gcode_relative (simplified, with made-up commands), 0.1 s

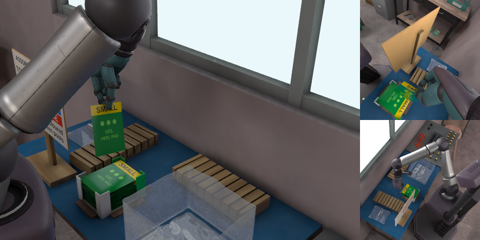R 365 224 224, -12 -39 -91, -34 88 -33, 0, tips 15 39 124, 17 54 124, 6 45 65, -10 42 58, -22 41 52. Base. Camera 51 -711 707, 43 77 -48, 87 -49 1

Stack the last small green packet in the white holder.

G91 G1 X0.9 Y-0.9 Z0.4 A-0.8 B-0.6 C-4.3 S0.0
